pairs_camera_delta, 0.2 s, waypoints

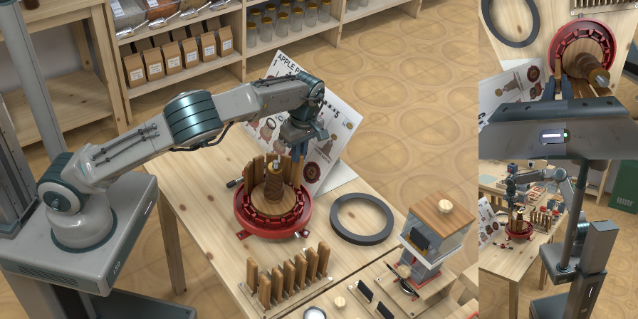R 161 -9 1345, 0 72 70, -85 37 -38, 11. Base. Camera 1936, 0 -72 -70

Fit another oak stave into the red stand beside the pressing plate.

position x=+1 y=+9 z=+8 rotation rx=+0.0 ry=-0.4 rz=-0.3 grip=-11 | base forward=+0 left=+0 turn_left=+0.0
